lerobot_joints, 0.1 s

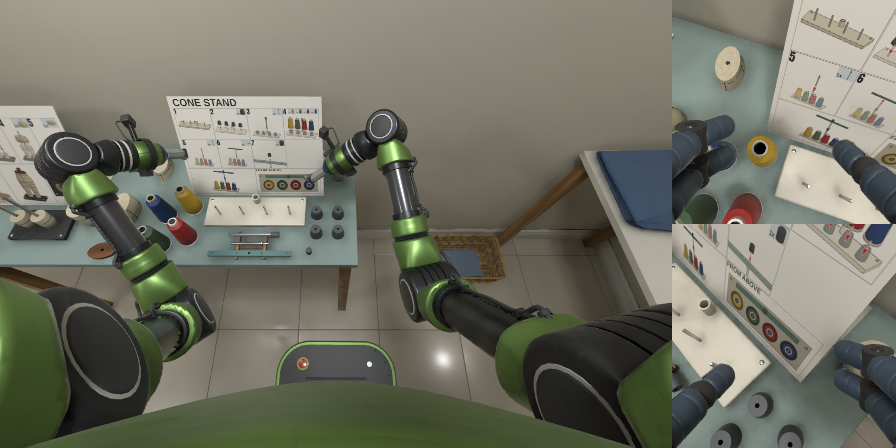R joints -13 21 91 56 -103 57, 607 49 938, 41 48 -78, 77 -64 0, 69, tips 0 -44 145, 12 43 146, -12 43 146. L joints 35 15 115 52 -104 81, 573 424 1007, 58 14 -80, 24 -97 1, 69, tips 0 44 145, 12 -43 147, -12 -42 146. Torso joints 609. Base. Camera 97 2 1595, 46 0 -89, 1 -100 0
{"right_j1.pos": -13.3, "right_j2.pos": 21.4, "right_j3.pos": 91.3, "right_j4.pos": 55.6, "right_j5.pos": -103.2, "right_j6.pos": 56.7, "right_grip.pos": 55, "right_thumb_x.pos": 0.0, "right_thumb_y.pos": -44.0, "right_thumb_z.pos": 145.0, "right_index_x.pos": 11.5, "right_index_y.pos": 42.6, "right_index_z.pos": 146.2, "right_middle_x.pos": -11.5, "right_middle_y.pos": 42.5, "right_middle_z.pos": 146.1, "left_j1.pos": 34.8, "left_j2.pos": 14.8, "left_j3.pos": 114.9, "left_j4.pos": 52.2, "left_j5.pos": -103.9, "left_j6.pos": 81.0, "left_grip.pos": 55, "left_thumb_x.pos": 0.0, "left_thumb_y.pos": 43.7, "left_thumb_z.pos": 145.3, "left_index_x.pos": 11.5, "left_index_y.pos": -42.5, "left_index_z.pos": 146.7, "left_middle_x.pos": -11.5, "left_middle_y.pos": -42.5, "left_middle_z.pos": 146.4, "t1.pos": 608.9, "forward.pos": 0.0, "left.pos": 0.0, "turn_left.pos": 0.0}

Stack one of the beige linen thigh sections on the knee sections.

{"right_j1.pos": -7.4, "right_j2.pos": 26.4, "right_j3.pos": 80.3, "right_j4.pos": 55.0, "right_j5.pos": -105.2, "right_j6.pos": 49.2, "right_grip.pos": 56, "right_thumb_x.pos": 0.0, "right_thumb_y.pos": -44.3, "right_thumb_z.pos": 145.0, "right_index_x.pos": 11.5, "right_index_y.pos": 42.9, "right_index_z.pos": 146.3, "right_middle_x.pos": -11.5, "right_middle_y.pos": 42.9, "right_middle_z.pos": 146.2, "left_j1.pos": 34.8, "left_j2.pos": 14.9, "left_j3.pos": 114.9, "left_j4.pos": 52.2, "left_j5.pos": -103.9, "left_j6.pos": 81.0, "left_grip.pos": 55, "left_thumb_x.pos": 0.0, "left_thumb_y.pos": 44.0, "left_thumb_z.pos": 145.3, "left_index_x.pos": 11.5, "left_index_y.pos": -43.0, "left_index_z.pos": 146.7, "left_middle_x.pos": -11.5, "left_middle_y.pos": -43.0, "left_middle_z.pos": 146.4, "t1.pos": 608.9, "forward.pos": 0.0, "left.pos": 0.1, "turn_left.pos": 0.0}
